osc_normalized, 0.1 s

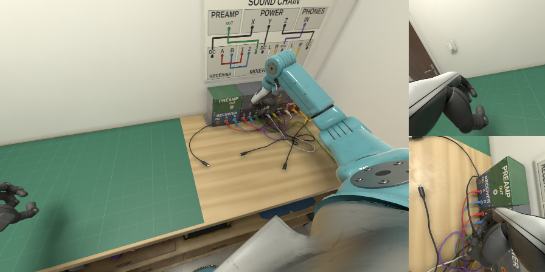R 446 -557 117, -38 -39 -84, 86 18 -47, 1, tips 19 35 107, 18 57 108, 6 45 63. L 525 242 119, 38 -28 -88, -90 -32 -29, 12, tips 17 -28 107, 17 -66 108, 6 -44 74. Base. Head -33 45. Camera 150 -44 510, 59 -39 -71, -55 -84 0

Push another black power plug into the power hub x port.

[0.019, 0.002, 0.017, 0.046, -0.030, 0.136, 1.00, 0.000, 0.000, 0.000, 0.000, 0.000, 0.000, 0.000, 0.000, 0.000, 0.000, 0.000, 0.000, 0.000, 0.000, 0.000, 0.76, 0.000, 0.000, 0.000, 0.000, 0.000, 0.000, 0.000, 0.000, 0.000, 0.000, 0.000, 0.000, 0.000, 0.000]
